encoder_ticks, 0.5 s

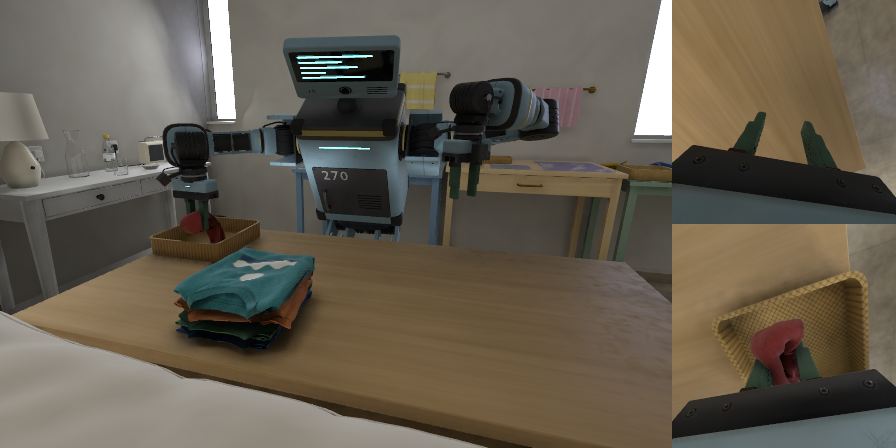R joints 121 50 -85 95 89 -94 49, 556 -296 79, 0 0 -100, -9 -100 0, 28. L joints 154 68 -106 111 105 -98 92, 461 369 184, 0 0 -100, -77 64 0, 50. Torso joints 301. Base. Camera 1383 343 354, -92 -28 -27, -29 96 0
3429,2620,1085,3128,3057,981,2611,28,3798,2822,846,3306,3238,936,3094,50,301,0,0,2048

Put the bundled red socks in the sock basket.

3408,2644,1084,3193,3047,996,2651,28,3798,2822,846,3306,3238,936,3094,50,301,0,0,2048
